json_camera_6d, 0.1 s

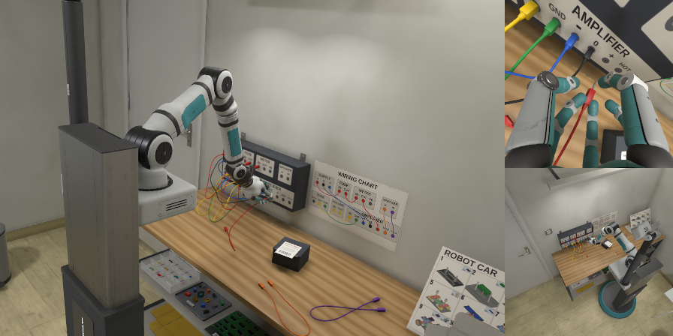R 46 140 1843, 45 54 71, 48 53 -70, 41, tips 0 -36 146, 35 -11 147, 22 30 147, 0 12 145, -7 -10 145. Base. Camera 1688, 9 -94 -34
{"arm": {"position": [0.046, 0.140, 1.843], "rotation": [0.753, -0.658, 0.023, 0.482, 0.526, -0.701], "gripper": 0.041, "thumb": [0.000, -0.036, 0.146], "index": [0.035, -0.011, 0.147], "middle": [0.022, 0.030, 0.147], "ring": [0.000, 0.012, 0.145], "little": [-0.007, -0.010, 0.145]}, "base": [0.000, 0.000, 0.000]}

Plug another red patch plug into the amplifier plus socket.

{"arm": {"position": [0.065, 0.139, 1.863], "rotation": [0.752, -0.658, 0.024, 0.483, 0.526, -0.700], "gripper": 0.026, "thumb": [0.000, -0.036, 0.146], "index": [0.035, -0.011, 0.147], "middle": [0.021, 0.030, 0.147], "ring": [-0.003, 0.000, 0.141], "little": [-0.003, 0.002, 0.141]}, "base": [0.000, 0.000, 0.000]}
